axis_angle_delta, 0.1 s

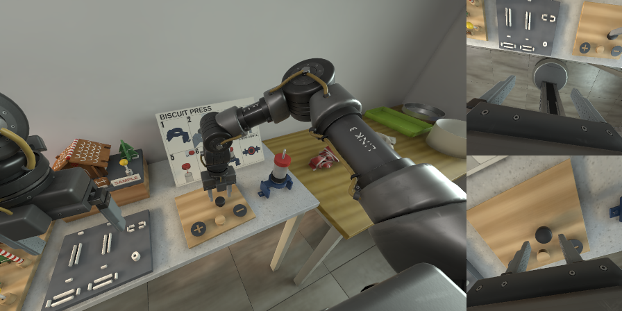R 525 -105 914, 0 0 -100, -2 -100 0, 56. L 343 174 1153, 0 0 -100, 0 -100 0, 110. Base. Camera 131 -27 1440, 73 -24 -64, -31 -95 0

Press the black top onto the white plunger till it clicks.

right position: 0.1 0.0 -1.8
left position: 0.0 0.0 0.0
base: 0.0 0.0 0.0
